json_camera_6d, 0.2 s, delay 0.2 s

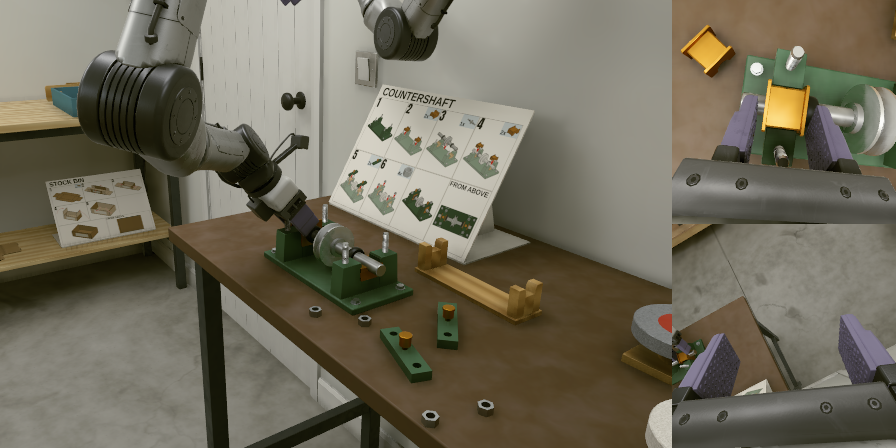R -108 -517 1356, -75 67 1, -27 -33 91, 94. L -66 -8 1061, 51 60 61, 58 28 -76, 47. Base. Camera 437, 2 -94 -34
{"right": {"position": [-0.108, -0.517, 1.356], "rotation": [-0.608, -0.671, -0.424, -0.273, -0.325, 0.905], "gripper": 0.094}, "left": {"position": [-0.066, -0.008, 1.061], "rotation": [0.633, -0.747, 0.203, 0.581, 0.285, -0.763], "gripper": 0.047}, "base": [0.000, 0.000, 0.000]}

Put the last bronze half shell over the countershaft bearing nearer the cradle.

{"right": {"position": [-0.108, -0.517, 1.356], "rotation": [-0.608, -0.671, -0.424, -0.273, -0.325, 0.905], "gripper": 0.094}, "left": {"position": [-0.067, -0.034, 1.059], "rotation": [0.651, -0.738, 0.178, 0.546, 0.292, -0.785], "gripper": 0.051}, "base": [0.000, 0.000, 0.000]}
